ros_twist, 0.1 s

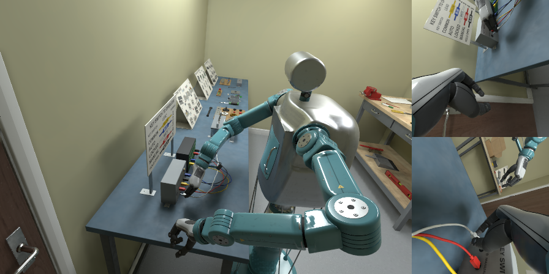R 473 144 58, 43 5 -90, 5 100 7, 1, tips 15 35 124, 16 57 126, 7 44 64. L 450 464 133, 37 24 -90, -66 75 -7, 9, tips 15 -29 124, 16 -65 125, 6 -43 74. Base. Camera 355 895 770, 7 -88 -48, -99 -12 8

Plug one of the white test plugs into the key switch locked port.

right_twist: {linear: {x: 0.020, y: 0.001, z: -0.003}, angular: {x: -0.02, y: 0.19, z: -0.08}}
right_gripper: {position: 0.000}
right_thumb: {thumb_x: 0.000, thumb_y: 0.000, thumb_z: 0.000}
right_index: {index_x: 0.000, index_y: 0.000, index_z: 0.000}
right_middle: {middle_x: 0.000, middle_y: 0.000, middle_z: 0.000}
left_twist: {linear: {x: 0.000, y: 0.000, z: 0.000}, angular: {x: 0.00, y: 0.00, z: 0.00}}
left_gripper: {position: 0.010}
left_thumb: {thumb_x: 0.000, thumb_y: 0.000, thumb_z: 0.000}
left_index: {index_x: 0.000, index_y: 0.000, index_z: 0.000}
left_middle: {middle_x: 0.000, middle_y: 0.000, middle_z: 0.000}
cmd_vel: {linear: {x: 0.000, y: 0.000}, angular: {z: 0.00}}
